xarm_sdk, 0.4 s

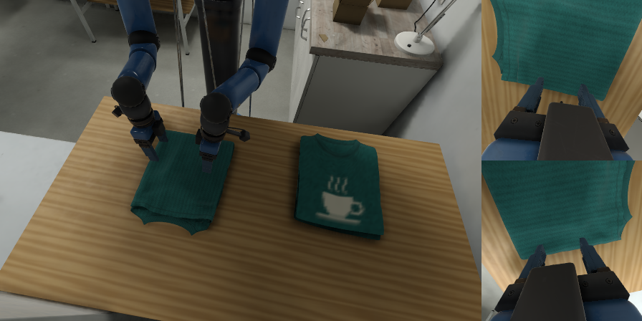R 453 -69 106, 8 11 -99, 100 0 8, 69. L 458 103 106, 8 -12 -99, -100 0 -8, 69. Base. Camera 840 251 787, -50 -7 -86, -19 98 3
right.set_servo_cartesian([453.0, -69.0, 106.3, 175.6, -6.6, 90.4])
right.set_gripper_position(623)
left.set_servo_cartesian([457.7, 103.1, 105.8, -175.5, -6.8, -90.7])
left.set_gripper_position(625)
base.move(0.0, 0.0, 0.0)

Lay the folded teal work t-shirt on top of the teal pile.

right.set_servo_cartesian([402.1, -72.4, 97.8, 174.2, -2.5, 90.0])
right.set_gripper_position(523)
left.set_servo_cartesian([405.8, 109.2, 97.4, -174.1, -2.8, -90.2])
left.set_gripper_position(526)
